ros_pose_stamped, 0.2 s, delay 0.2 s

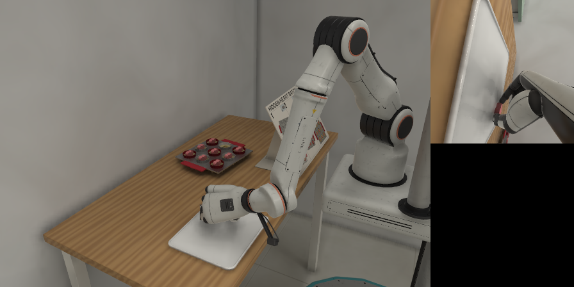R 481 305 891, 52 -63 -58, 77 64 0, 16, tips 22 40 177, 22 93 178, 9 62 103, -14 57 91, -30 56 82. Base. Camera -13 1084 1558, 48 -77 -42, -86 -51 -4
pose: {position: {x: 0.4809, y: 0.3047, z: 0.8914}, orientation: {x: 0.379, y: 0.803, z: -0.197, w: 0.417}}
gripper: {position: 0.0161}
thumb: {thumb_x: 0.0217, thumb_y: 0.0398, thumb_z: 0.1768}
index: {index_x: 0.0215, index_y: 0.0928, index_z: 0.1783}
middle: {middle_x: 0.0093, middle_y: 0.0616, middle_z: 0.1027}
ring: {ring_x: -0.0144, ring_y: 0.0568, ring_z: 0.0910}
little: {little_x: -0.0303, little_y: 0.0560, little_z: 0.0819}
base: {forward: 0.0000, left: 0.0000, turn_left: 0.000}

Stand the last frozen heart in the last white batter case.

pose: {position: {x: 0.4893, y: 0.2881, z: 0.9202}, orientation: {x: 0.431, y: 0.792, z: -0.205, w: 0.380}}
gripper: {position: 0.0007}
thumb: {thumb_x: 0.0217, thumb_y: 0.0436, thumb_z: 0.1762}
index: {index_x: 0.0217, index_y: 0.0894, index_z: 0.1777}
middle: {middle_x: 0.0094, middle_y: 0.0620, middle_z: 0.0979}
ring: {ring_x: -0.0144, ring_y: 0.0575, ring_z: 0.0870}
little: {little_x: -0.0298, little_y: 0.0569, little_z: 0.0784}
